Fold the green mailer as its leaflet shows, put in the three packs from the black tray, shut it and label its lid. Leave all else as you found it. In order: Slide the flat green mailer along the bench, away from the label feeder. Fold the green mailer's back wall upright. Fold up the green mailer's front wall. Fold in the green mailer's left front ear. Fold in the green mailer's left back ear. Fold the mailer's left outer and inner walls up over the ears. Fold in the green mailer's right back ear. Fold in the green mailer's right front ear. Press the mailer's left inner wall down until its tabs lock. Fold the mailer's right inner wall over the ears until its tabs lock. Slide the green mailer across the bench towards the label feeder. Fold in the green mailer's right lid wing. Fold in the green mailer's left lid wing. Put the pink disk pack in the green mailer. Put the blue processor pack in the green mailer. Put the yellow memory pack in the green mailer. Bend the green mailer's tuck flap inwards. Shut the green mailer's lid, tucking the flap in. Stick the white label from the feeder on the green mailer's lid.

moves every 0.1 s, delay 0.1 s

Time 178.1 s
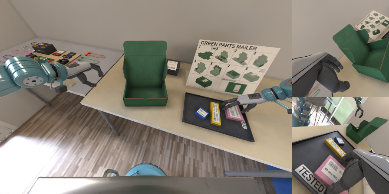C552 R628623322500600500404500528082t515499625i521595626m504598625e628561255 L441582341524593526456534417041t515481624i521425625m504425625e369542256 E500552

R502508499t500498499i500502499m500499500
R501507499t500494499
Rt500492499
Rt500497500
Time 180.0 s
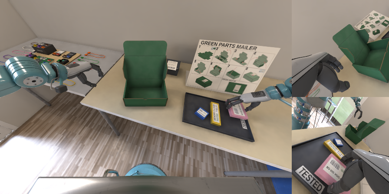C552 R629617321500600501404500528073t515502625i521589625m504590625e629559253 L441582341524593526456534417041t515481624i521425625m504425625e369542256 E500552

hold
hold
R474492507500507500500
R446483514500515500500
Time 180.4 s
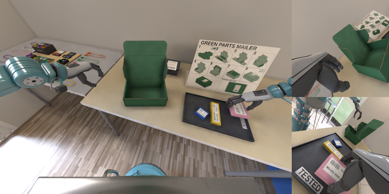C552 R625615323500600500405500531073t515502625i521589625m504590625e629558252 L441582341524594526456534417041t515481624i521425625m504425625e369542256 E500552

R433478515499519500500e508486486 L499500500
R433477516500519501500
R433478517500519501500
R432479516501519501500
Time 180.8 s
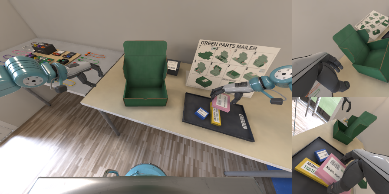C552 R597606330501600499417501556073t515502625i521589625m504590625e631555249 L441582341524594526456534417041t515481624i521425625m504425625e369542256 E500552

R431482514501519501500
R432485512500519501500
R431491508500519501500
R431496505500519501500
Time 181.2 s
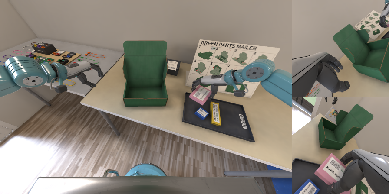C552 R568600335501600499436501577073t515502625i521589625m504590625e626560260 L441582341524594526456534417041t515481624i521425625m504425625e369542256 E500552

R431501503500519501500
R430503502501519500500
R430503503501519500500
R432501504500518501500
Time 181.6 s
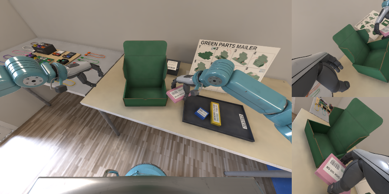C552 R538601336501600500459501591073t515502625i521589625m504590625e608571277 L441582341524594526456534417041t515481624i521425625m504425625e369542256 E500552

R434500505500518501500
R435501507501517500500
R436502512501516500500e431502528
R438503518500515500500
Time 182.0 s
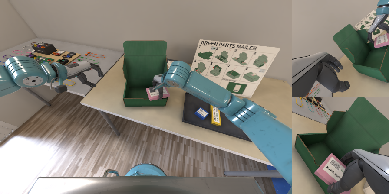C552 R510602340500600500483500599073t515502625i521589625m504590625e580576292 L441582341524594526456534417041t515481624i521425625m504425625e369542256 E500552

R445504524500514500500
R454508527501511500500
R472519524501507501500
R490532517
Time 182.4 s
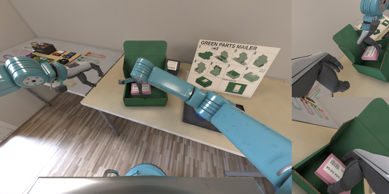C552 R491606350501600500500500600073t515502625i521589625m504590625e557573296 L441582341524594526456534417041t515481624i521425625m504425625e369542256 E500552

R500542512
R501546508e499513492
R501536503
R501521501t500513500i500492500m500496499
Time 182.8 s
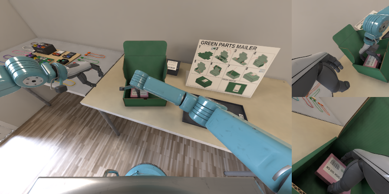C552 R491623354500600500500500600073t515502625i521589625m504590625e555578293 L441582341524593526456534417041t515481624i521425625m504425625e369542256 E500552

R501509500t500504500i500497500m500499500
Rt500499500i500501500m500501500
Rt500499500i500501500m500501500
R501500500t500499500i500502500m500502500
